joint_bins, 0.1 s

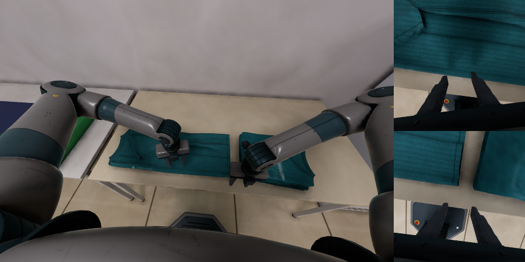R joints 86 35 -125 142 -123 71 -66, 337 -163 80, 0 1 -100, 0 -100 -1, 55. L joints 80 34 -110 131 66 -77 117, 404 130 80, 0 1 -100, 28 -96 -1, 55. Torso joints 753. Base. Head 5 52. Camera 130 7 711, 61 5 -79, 9 -100 0

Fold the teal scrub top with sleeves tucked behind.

129 128 129 126 130 127 126 110 130 121 130 118 134 129 123 110 128 128 128 128 128 128
